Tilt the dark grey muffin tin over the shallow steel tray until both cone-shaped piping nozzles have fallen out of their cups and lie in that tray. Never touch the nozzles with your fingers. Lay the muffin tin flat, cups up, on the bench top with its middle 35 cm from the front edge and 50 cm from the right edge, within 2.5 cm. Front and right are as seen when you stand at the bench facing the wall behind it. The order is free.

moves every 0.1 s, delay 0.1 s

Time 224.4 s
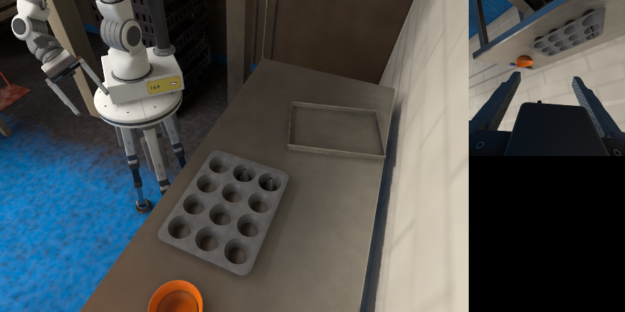C548 R407630413563555445576468556080e403532492

hold
R500501500
R500503501501499501500
R500508504503498503500
R499514507506496505500
R498521509508495507500
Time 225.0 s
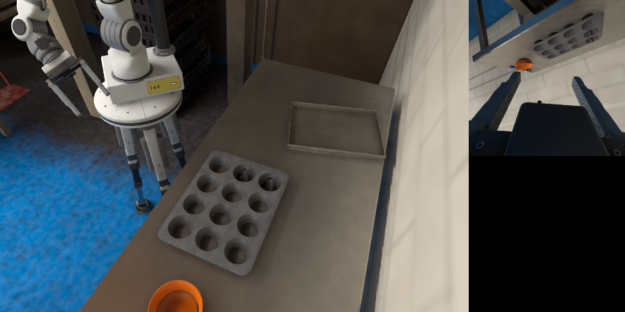C548 R407633415563559449576468557080e403532492

R496526511509494510500
R494530514511493512500
R490533516512491515500
R484535516512490518500
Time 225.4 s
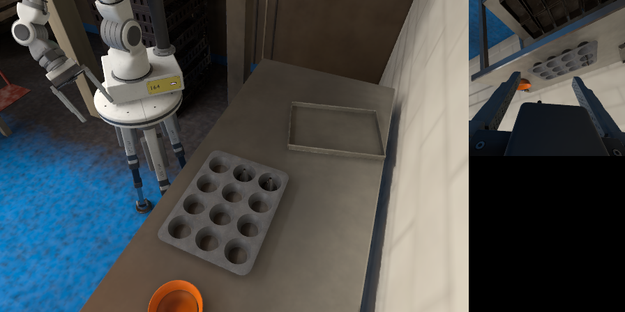C548 R406642419558572462575471559080e402532489

R479535515511488521500
R474535513510487523500
R469533508509486525500
R464530501506484527500
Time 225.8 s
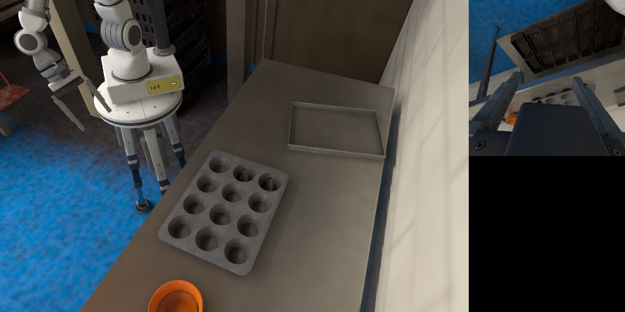C548 R397656424540590481571482568080e401533484

R462525493503483527500
R461521483500481528500
R464516471496479528500
R471511460492477526500e501506478
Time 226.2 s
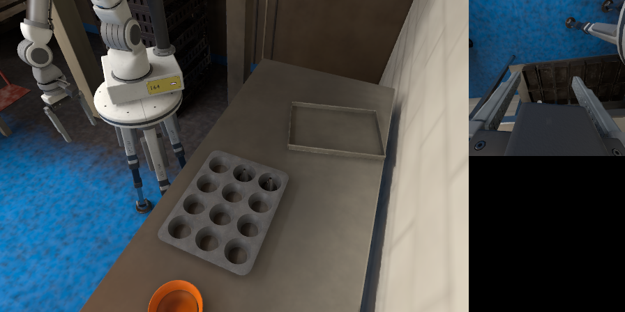C548 R383666421509599490556503583080e400535475

R480506450489475523500e500507478
R492503442486473520500e501508477
R508500436484470516500e505508477
R524499434483469512500e507509477
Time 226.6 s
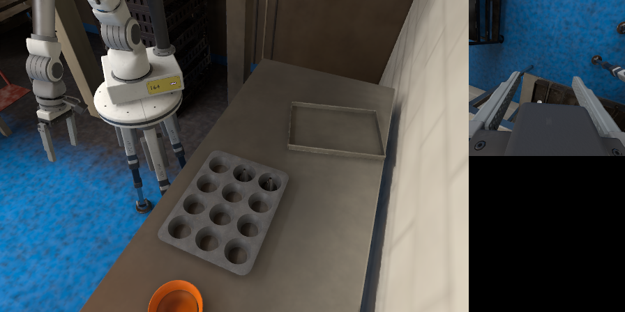C548 R376668401486596474520529594080e400538467

R539498437483468508500
R554498443484467503500
R565499452486466499500e508509479
R572500463488466496500e509510480
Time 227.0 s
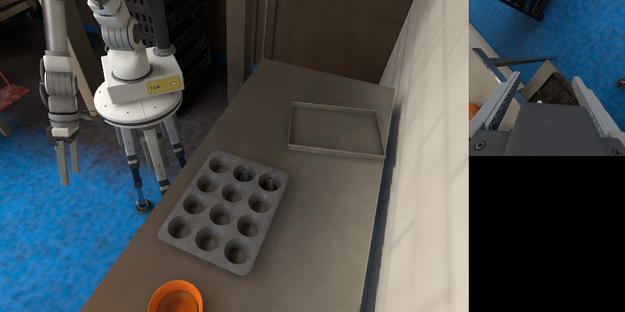C548 R393667377495586450478548585080e403541458

R582502474490465493500e512510480
R584503487493466492500e511511482
R579504499495469491500e510510484
R576505509498470491500e509510485
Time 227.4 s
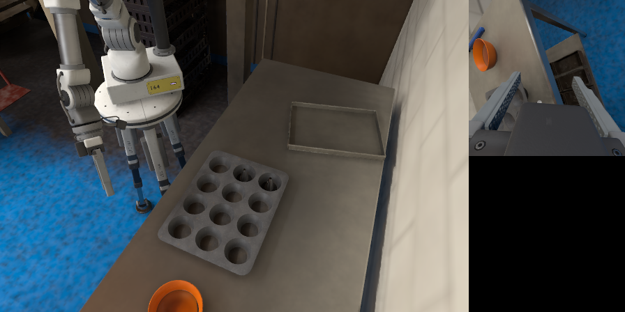C548 R423668369526579444450560562080e407545450

R568505517500473491500e509509486
R560504523502475491500e508508488
R551504526503477492500e508508489
R542504526504480494500
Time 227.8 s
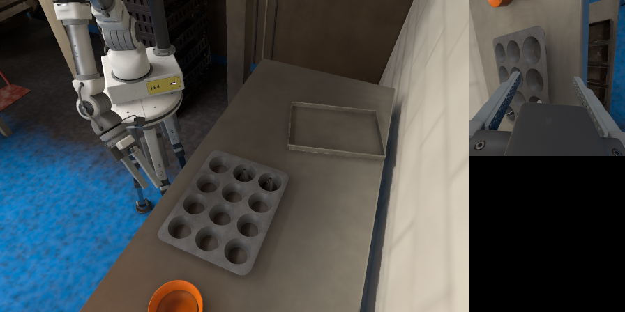C548 R451670377555574461438567540080e411549444

R534504524504483495500
R527503522504486496500
R520503518503489496500
R513501512502493498500
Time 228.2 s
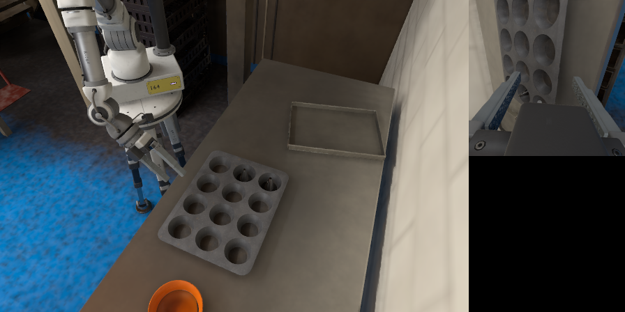C548 R461672385565572476435569531080e413551442

R506501506501496499500
hold
R500500501
hold
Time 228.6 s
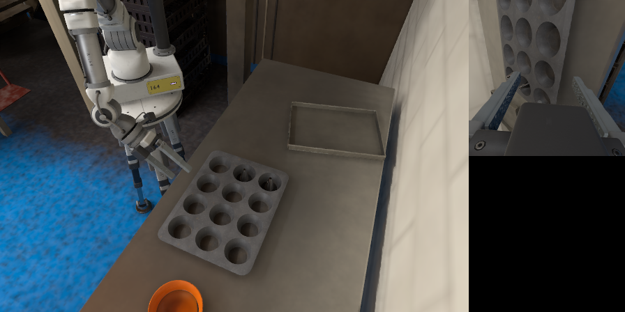C548 R464672387567572480434569529080e413552441

R500500500
R500501499
R501508499499500498500
R503516498498500495500
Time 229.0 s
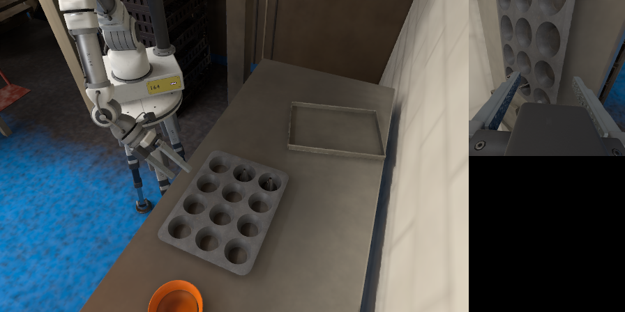C548 R464672387567572480434570529080e413552441

R506522497497500491500
R509522495496500490500
R509517495495501490500
R509510495496501492500
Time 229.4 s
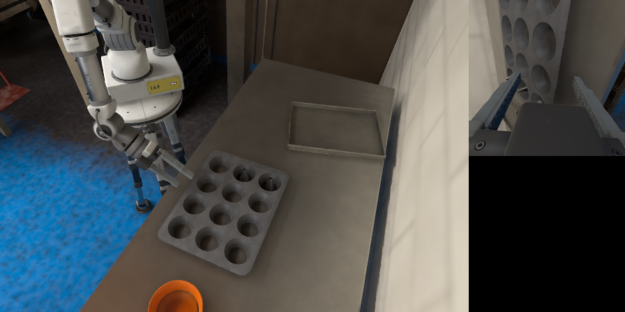C548 R466680386574563477442577526080e411559432

R510505495496500493500
R513503494497500493500
R515502494497500493500
R517501493497500493500
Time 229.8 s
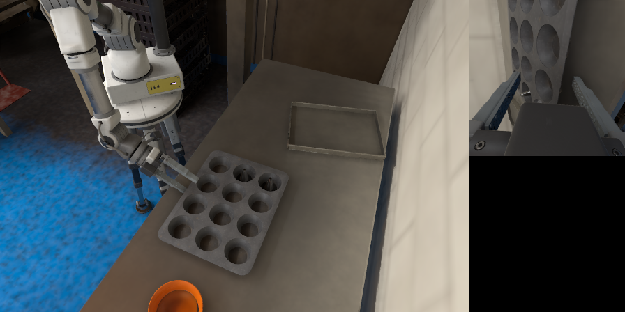C548 R471682383581553474451585522080e410567425

R517500493497500494500
R516500493498500495500
R510497495
R506495498500500499460
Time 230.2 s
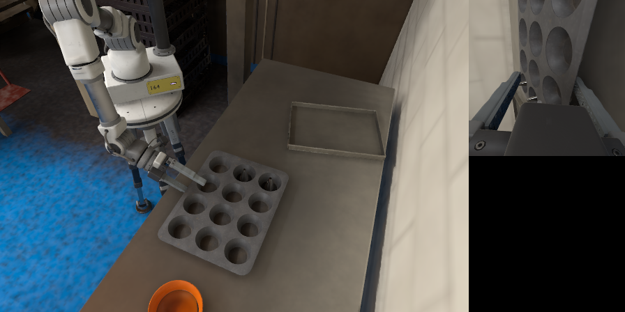C548 R477682381584547472457588519080e410571423

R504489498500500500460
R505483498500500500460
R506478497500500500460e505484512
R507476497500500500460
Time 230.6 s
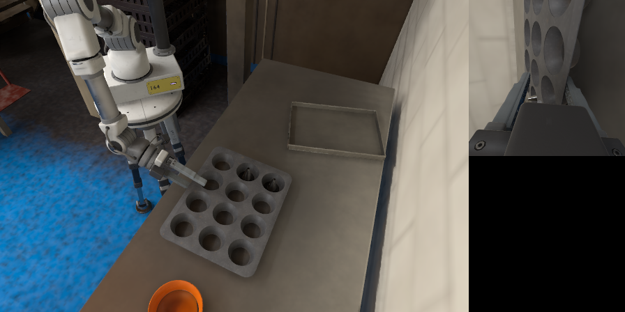C548 R479678380584547472457588519043e411569424

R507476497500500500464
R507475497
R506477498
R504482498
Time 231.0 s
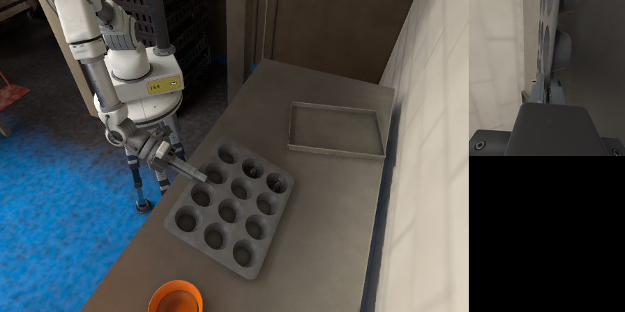C548 R482668379584546472458589519006e412562430

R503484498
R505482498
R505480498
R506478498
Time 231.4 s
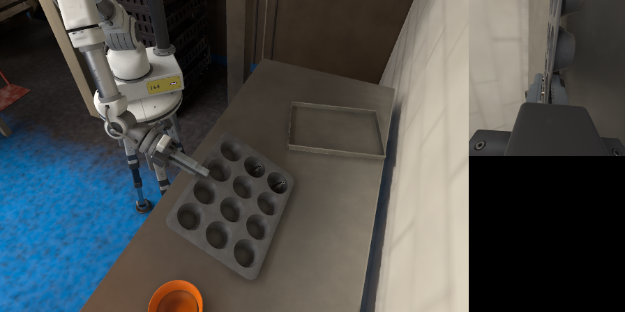C548 R483662378584547472457588519014e413558434

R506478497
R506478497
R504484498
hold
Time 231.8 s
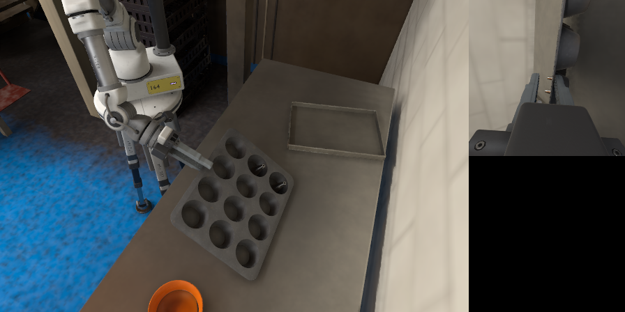C548 R485653377584547472457588519024e413553439

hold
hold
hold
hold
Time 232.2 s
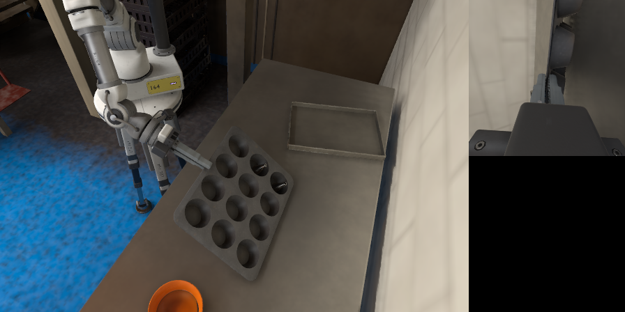C548 R486653377584548472456588520004e413552440

hold
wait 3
R494505503499500499540
R489512505499500499540
R483521508500500499540
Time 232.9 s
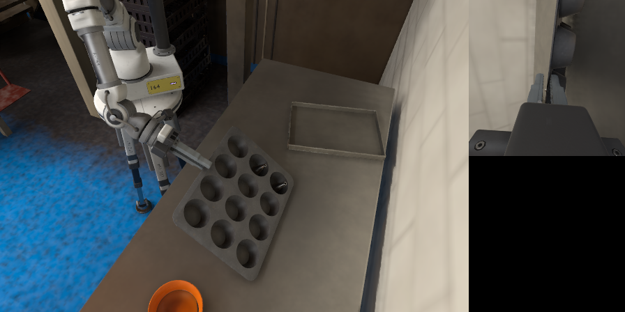C548 R484655378584547472456588519024e413553439

R483527509
R483532509
R485533507
R488531506
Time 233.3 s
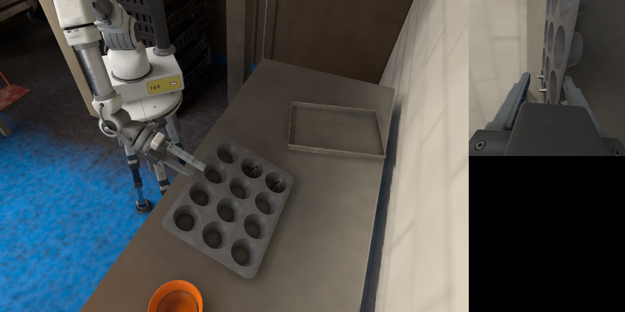C548 R478664381584547472457588519050e411557435

R490528505
R493521503
R495518502500501500500
R496515501
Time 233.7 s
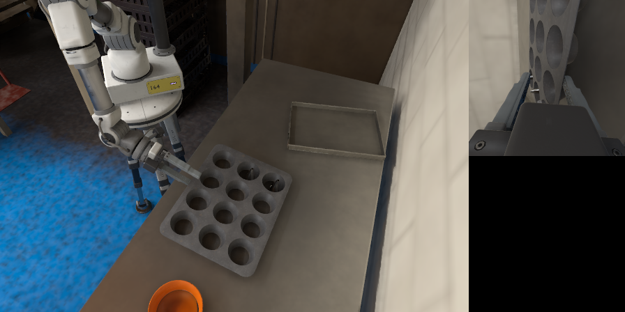C548 R475674382584547472457588519050e409564428

R497515502
R497515501
R498515501
R498515501
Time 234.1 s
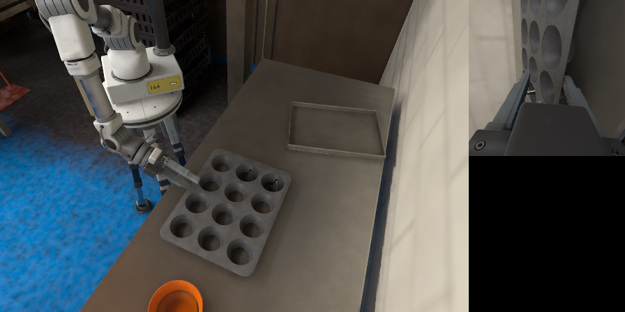C548 R473681383584547472457588520050e408569424

R498513501
R499509501
hold
hold
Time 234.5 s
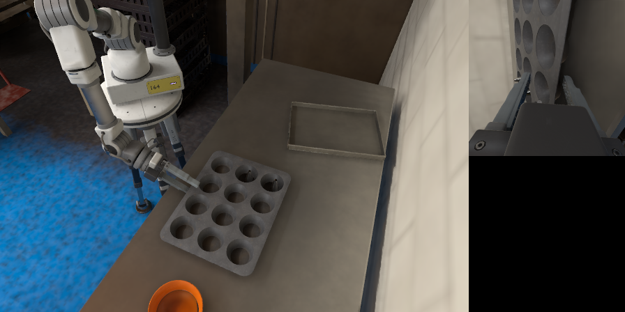C548 R473685383584547472457588520050e408573421

hold
R504501498e506501500
R508501496
R512501494
R511500495
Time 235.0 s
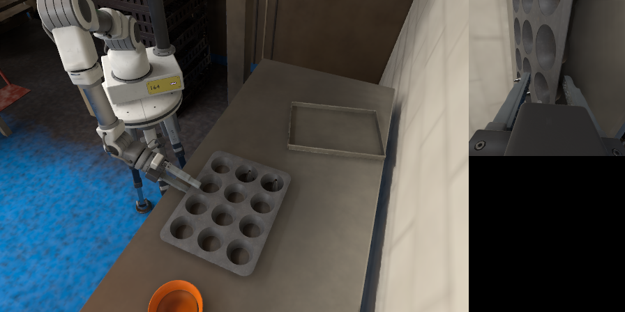C548 R475685382584547472457588519050e410573421

R509498497
R506493498
R505485497
R507477496500499500460
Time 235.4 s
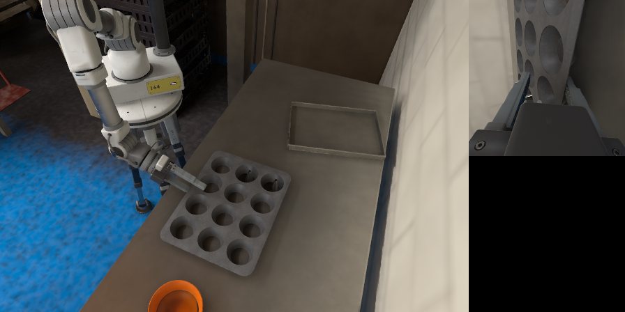C548 R478685381584547472457588520051e412573421

R509472496500499500460
R509469496500500500460
R509470496500500500469
R509471496
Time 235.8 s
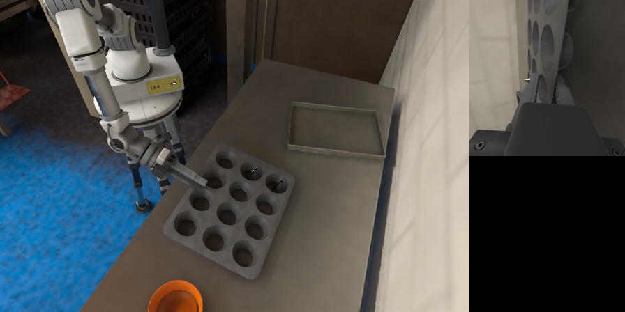C548 R481673379584547472457588519010e412564428

R507476497
R506479497
R506484498501500503500
R506487497502500505500
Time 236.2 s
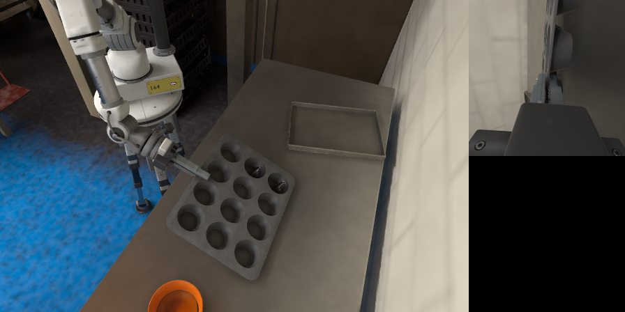C548 R484665378584546472458589519003e412560432

R505491498502500505500
R503494499501500504500
R501497500
R500498500500500501500
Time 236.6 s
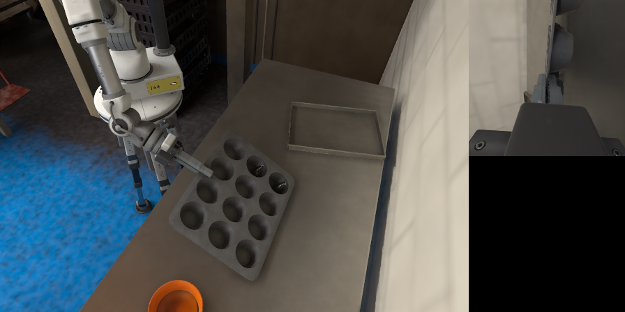C548 R486661377582551473454586521003e414556436

hold
hold
hold
R500496500
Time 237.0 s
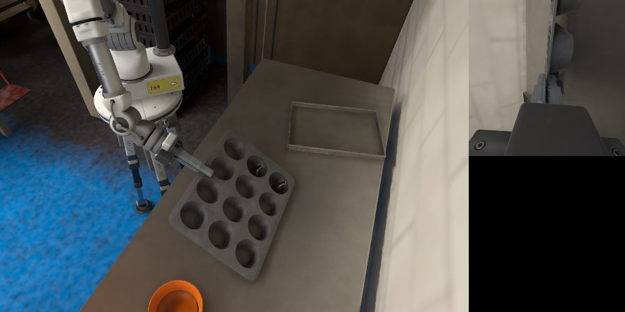C548 R486661377582551473453586521003e414556436

R502491499
R504484498
R506478497
R506475497
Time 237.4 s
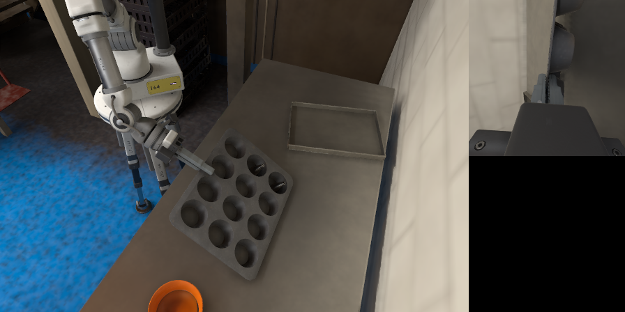C548 R487658377580553474451585522003e415555438

R505475498499500497500
R503484498
R501492499
hold
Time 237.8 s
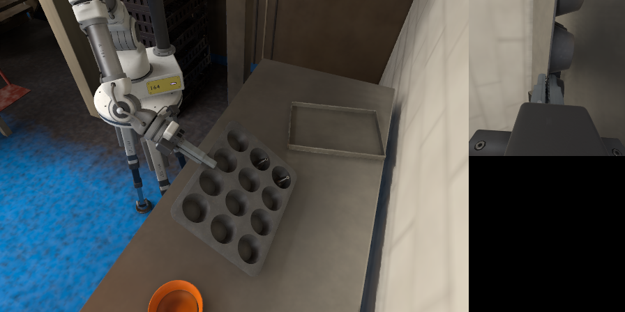C548 R489650376581553474452585522003e415551442

R500498500499500497500
hold
hold
hold
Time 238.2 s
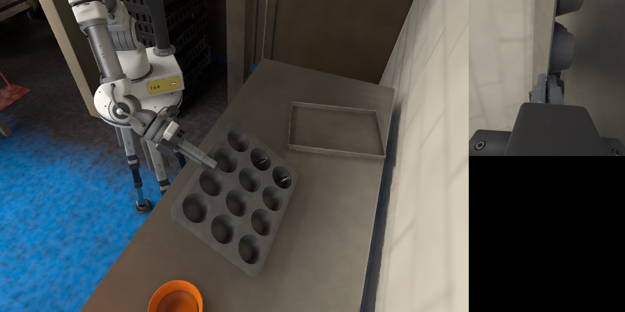C548 R489650376581552473453585521003e415551442

R504496504499503498500
R508495507499505498500
R513493513499506498500
R516493515499507498500
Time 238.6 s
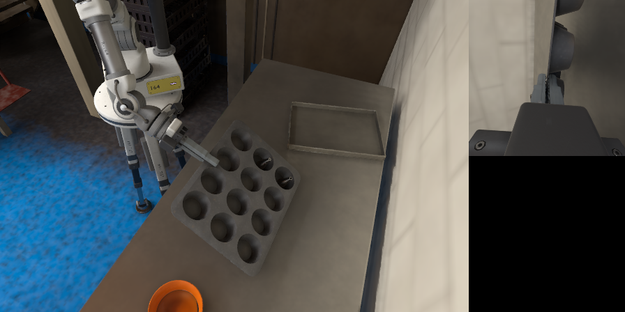C548 R491650377580552469454586523003e415550444

R518492519499508498500
R518491523499509498500
R518490527499510498500
R517489530499510498500
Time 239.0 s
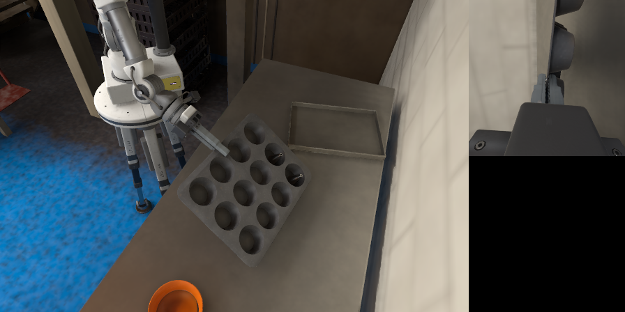C548 R498647386574551457457586529003e421544454

R516490533499510499500
R514490535499510499500
R513493537499509499500
R511495538500509499500e515491534
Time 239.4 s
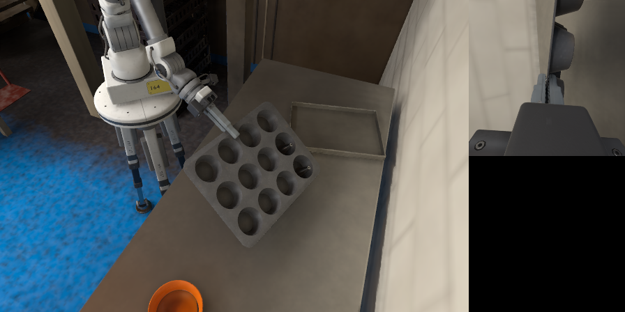C548 R504644400567552447460585534003e427540467

R510496539500508499500e513493533
R510495540500507499500e508493531
R509495540500507500500e503494527
R508494539501506500500e500495524
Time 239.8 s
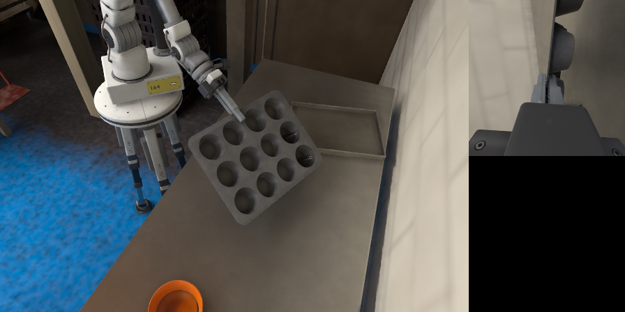C548 R508643415560554441463584540003e431537479

R508494539501506500500e498495522
R507493538501506500500e497496520
R508492537501505501500e496497518
R508492537502505501500e496498516
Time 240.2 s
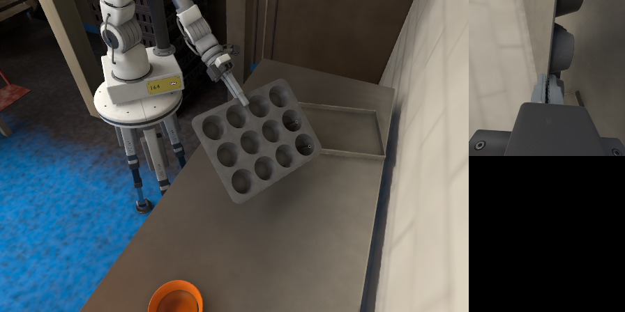C548 R510642428553557438464582545003e430536486

R509490537503505501500e495499514
R510490537503505502500
R511488538504505503500
R513488540505506503500
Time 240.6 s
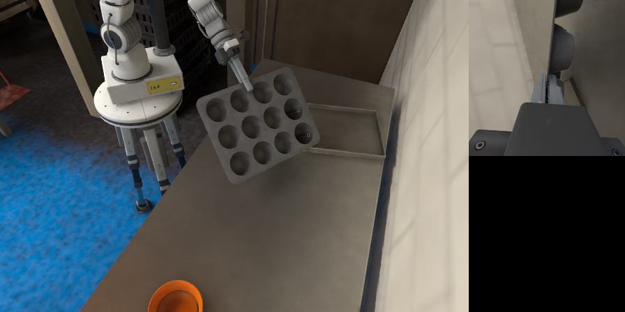C548 R514638444544564437464577553003e428534492

R515486544506507503500
R518485548507508504500
R521483551508509505500
R524482553510510506500
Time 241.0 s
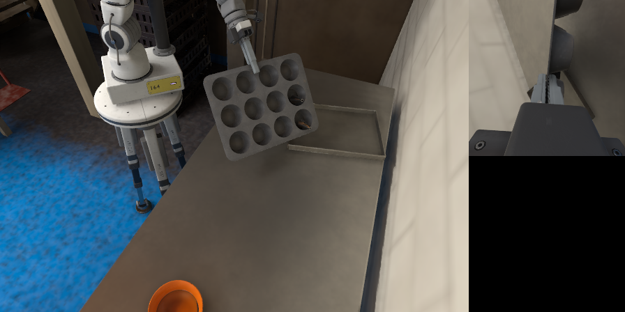C548 R520633462532574440465568565003e432535495

R526481553512511506500
R527481551512511505500
R528481546512511505500
R527483540511511504500
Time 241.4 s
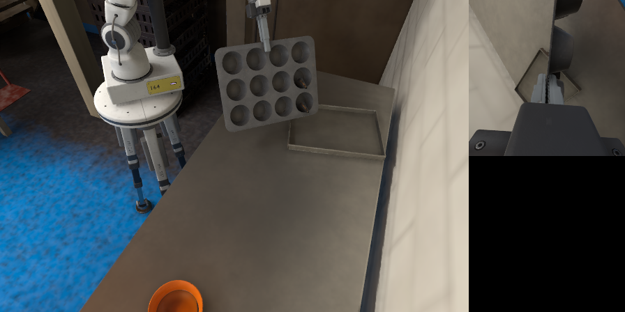C548 R529628480518584449469554579003e440538495

R525485533509510503500
R523488527508508502500
R519491520506506502500
R515493514505505501500
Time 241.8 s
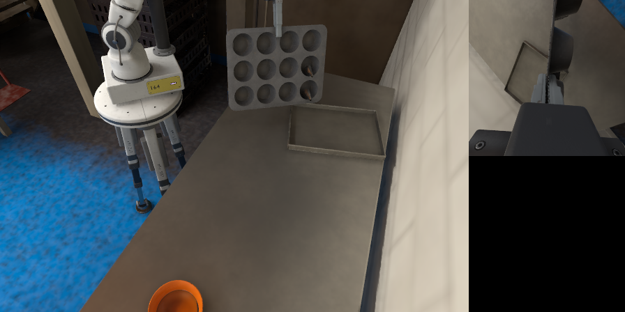C548 R538623493507591459477541588003e452544496

R508495508
hold
hold
hold
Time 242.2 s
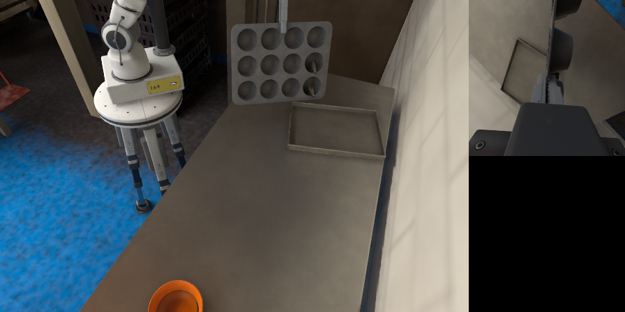C548 R541622495505593463480538590003e457547496

R500498500499501501500
hold
R501499497501501501500
R502500491505500501500
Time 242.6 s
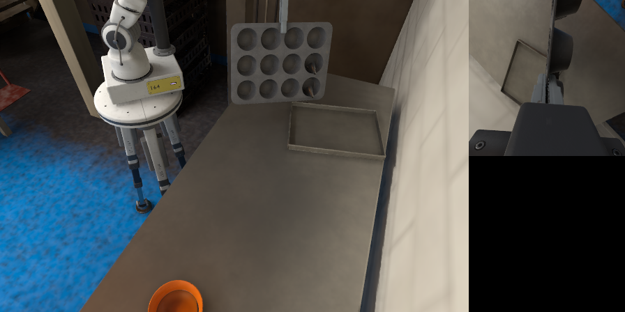C548 R541622495503593462480538591003e458547496

R503501484509500502500
R504502480511500503500
R504502479511500503500e505506476
R503502480510500502500e505507473
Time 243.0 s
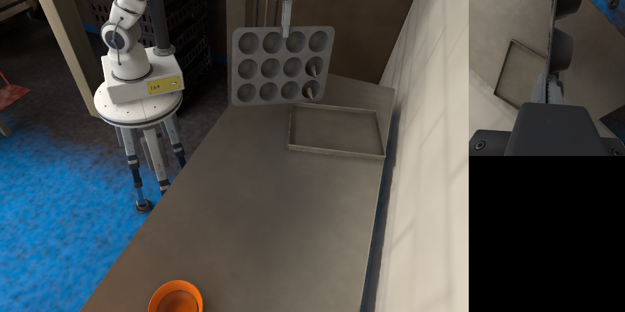C548 R542623490500597474479525595003e459548491

R504501481510500502500e505508472
R503500482509500502500e506509473
R504499482509500502500e506511473
R504499483510500502500e506513473
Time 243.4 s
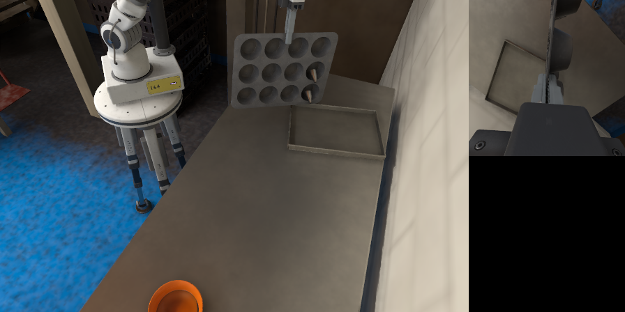C548 R544624481497599489479510597003e461552478

R503498483510501502500e506514473
R503499483510500502500e507516472
R503499482510500502500e507517473
R504499482510500502500e508520473
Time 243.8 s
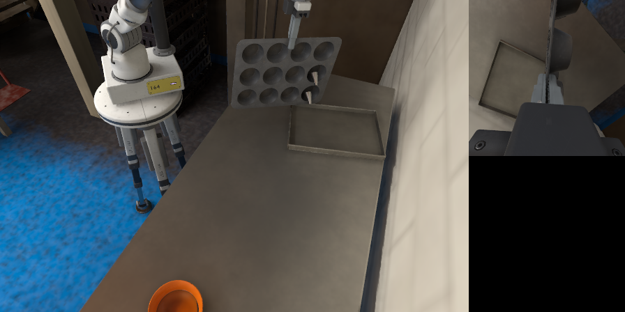C548 R545624475494600501479498598003e463557470

R504500482510501502500e508521474
R504501483510500502500e508523475
R503501482510500502500e509525477
R503502483510500502500e510527479
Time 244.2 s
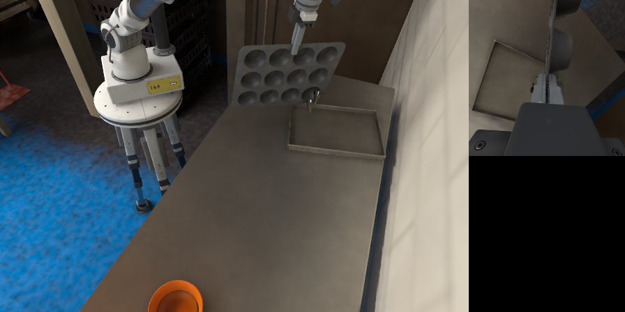C548 R547624469491599514479484596003e466565459

R503502484510500502500e510526483
R503502485509500502500e510524487
R503502489507500501500e508518492
Re505510496
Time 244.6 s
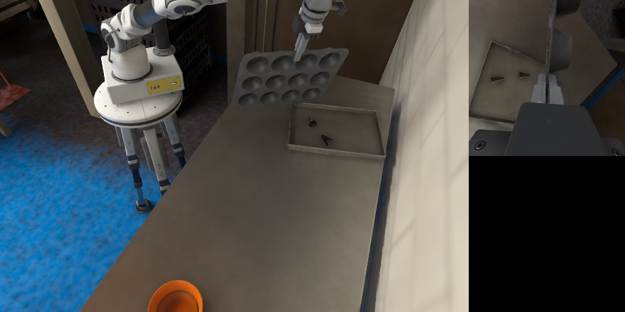C548 R548626462489596526479472594003e470574453

hold
R499498500501500501500
R499498500
R499498500502500501500
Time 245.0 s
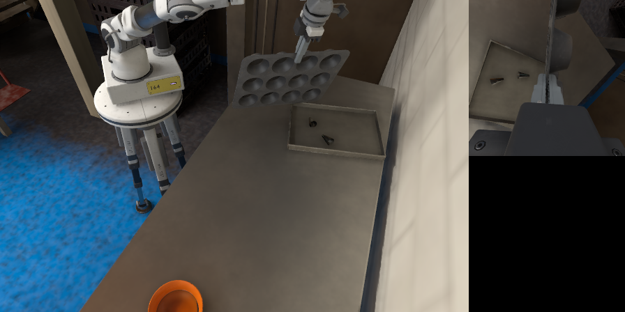C548 R548626461488595528480470593003e471577452

hold
hold
R499489499
R497480496499500500500
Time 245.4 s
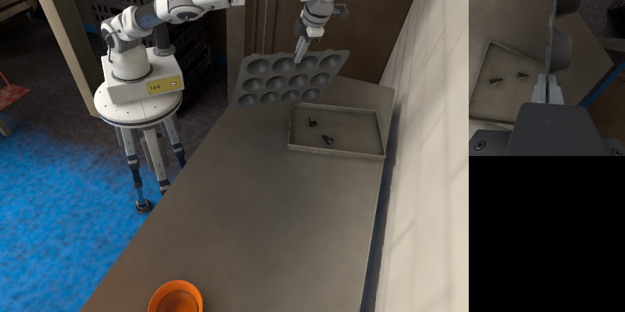C548 R548626461488595528480470593003e472577452

R493474489495498498500
R489477482491497497500
R485483474488496496500
R483489469486495496500
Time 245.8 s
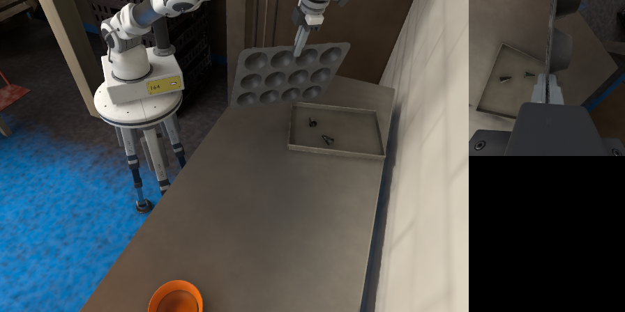C548 R545618456490598520476479595003e469573453

R482494465484494495500
R482496464482494495500
R483500464482494494500
R484502465482494494500
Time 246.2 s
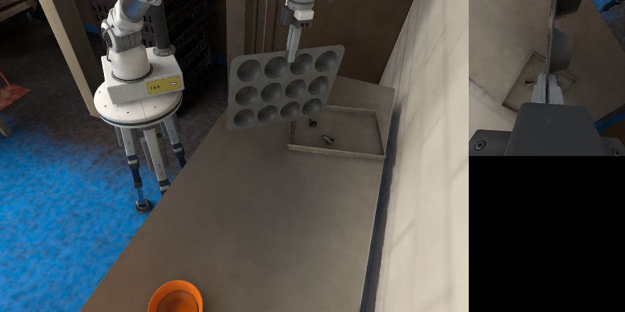C548 R539616443497600495468503595003e457563451

R484506465483494493500
R485508466482495493500
R484511468482495492500
R485513468481496492500
